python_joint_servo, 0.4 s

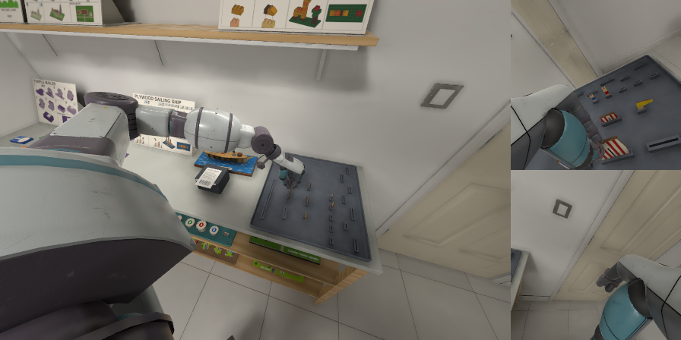R joints 109 56 -51 119 -108 102 -127, 648 -246 496, 0 0 -100, 100 0 0, 119, tips 21 -14 152, 30 130 154, 6 130 155. L joints 83 77 -80 114 87 -34 -15, 617 316 78, 5 -8 -100, -69 72 -9, 0, tips 21 -48 153, 25 -67 155, 9 -54 84. Torso joints 474. Base. Head 48 44. Camera 175 61 639, 49 53 -69, 74 -68 0
right.servo_j([1.899, 0.979, -0.886, 2.074, -1.887, 1.787, -2.217])
right.gripper.move(0.119)
right.move_thumb(0.021, -0.014, 0.152)
right.move_index(0.030, 0.130, 0.154)
right.move_middle(0.006, 0.130, 0.155)
left.servo_j([1.452, 1.340, -1.395, 1.990, 1.516, -0.586, -0.255])
left.gripper.move(0.000)
left.move_thumb(0.021, -0.048, 0.153)
left.move_index(0.025, -0.067, 0.155)
left.move_middle(0.009, -0.054, 0.084)
torso.move(0.474)
base.move(0.000, 0.000, 0.000)
head.move(0.829, 0.767)

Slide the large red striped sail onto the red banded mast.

right.servo_j([1.900, 0.980, -0.886, 2.075, -1.887, 1.788, -2.217])
left.servo_j([1.486, 1.396, -1.341, 2.015, 1.610, -0.658, -0.305])
left.gripper.move(0.001)
left.move_thumb(0.022, -0.054, 0.151)
left.move_index(0.026, -0.062, 0.153)
left.move_middle(0.009, -0.054, 0.082)
